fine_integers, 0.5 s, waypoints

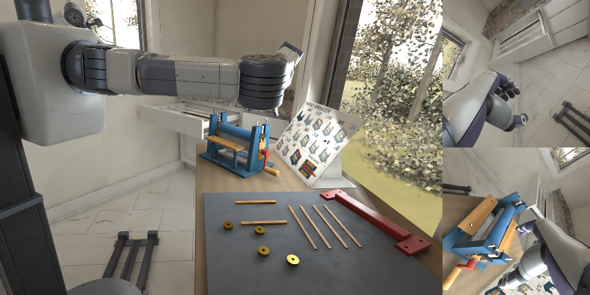R 553 -442 1090, 27 -9 -96, 34 94 0, 96, tips 15 -12 123, 24 106 124, 6 106 125, -10 40 66, -22 39 59. L 471 350 1219, 0 0 -100, -98 -20 0, 42, tips 15 -18 125, 21 -75 125, 4 -76 125, -12 -76 122, -27 -78 109. Base. Camera -301 -707 1258, 83 43 -35, 47 -88 4
55308,-44194,108984,4876,28145,-675,9600,1541,-1194,12269,2396,10630,12410,641,10573,12525,-1005,4017,6589,-2169,3881,5938,47134,35013,121930,-24328,19855,73,4209,1523,-1839,12463,2111,-7518,12517,425,-7579,12535,-1240,-7586,12171,-2744,-7805,10876,0,0,0

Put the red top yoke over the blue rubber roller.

54564,-46460,112561,6334,28074,-883,7092,1547,709,12436,2392,9042,12497,657,9233,12528,-1010,4026,6523,-2146,3874,5933,47134,35012,121930,-24328,19855,73,4234,1561,-1764,12415,2080,-7455,12579,422,-7574,12538,-1241,-7570,12168,-2743,-7809,10874,-3,1,-1
